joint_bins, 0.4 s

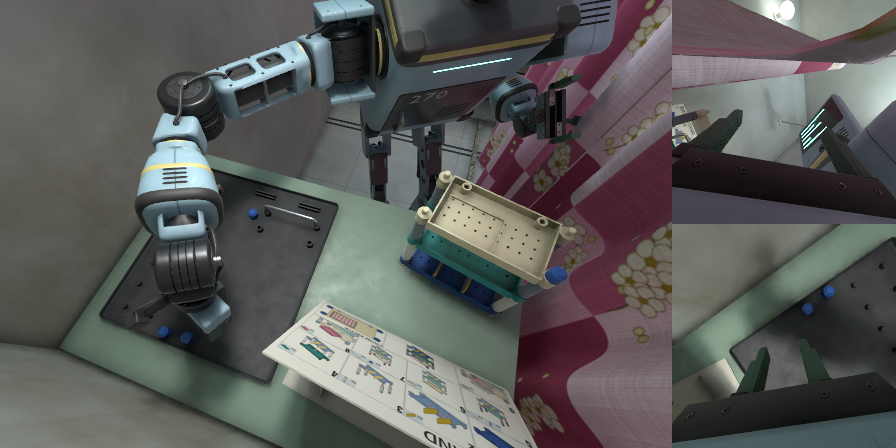R joints 132 72 -110 77 -100 80 -123, 527 -624 133, 18 -25 -95, -79 -61 2, 42. L joints -24 4 3 143 -12 51 104, 252 223 224, 55 -24 80, -81 9 58, 110. Torso joints 429. Base. Camera 682 -383 741, -45 6 -89, 20 98 -3

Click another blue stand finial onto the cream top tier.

101 129 127 87 136 90 90 97 128 128 128 128 128 128 128 255 128 128 128 128
